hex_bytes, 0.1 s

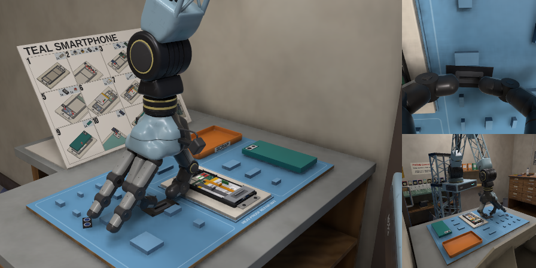R -75 423 730, -2 100 -2, -72 -3 -69, 24, tips 0 -25 157, 30 125 157, 0 22 160, -30 125 157. Camera 1308, 0 37 93, 100 0 0

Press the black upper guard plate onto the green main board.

800800800800800800D8B800800800800800800800800800800800800
